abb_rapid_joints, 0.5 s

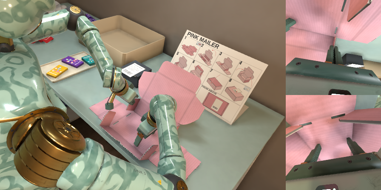R joints 58 31 -59 101 101 -109 -6, 468 -102 17, -4 26 -97, -99 -15 0, 84. L joints 105 15 -115 110 81 -92 141, 507 49 75, 54 8 -84, -14 99 1, 3. Torso joints 276. Base. Camera 9 -545 733, 54 57 -62, 78 -62 10
T_ROB_R: MoveAbsJ [57.7,31.1,-58.8,101.2,101.3,-109.3,-6.0], vmax, fine, tool0;
T_ROB_R: g_MoveTo 83.9;
T_ROB_L: MoveAbsJ [104.7,14.7,-115.0,110.2,80.6,-92.5,141.5], vmax, fine, tool0;
T_ROB_L: g_MoveTo 3.0;
Set_torso [276.3];
Set_base [0.0,0.0,0.0];

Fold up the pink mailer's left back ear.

T_ROB_R: MoveAbsJ [56.6,30.7,-58.8,100.2,99.8,-108.3,-6.9], vmax, fine, tool0;
T_ROB_R: g_MoveTo 84.0;
T_ROB_L: MoveAbsJ [102.6,13.1,-116.5,112.8,79.6,-93.7,146.2], vmax, fine, tool0;
T_ROB_L: g_MoveTo 3.9;
Set_torso [275.4];
Set_base [-0.1,0.0,0.0];
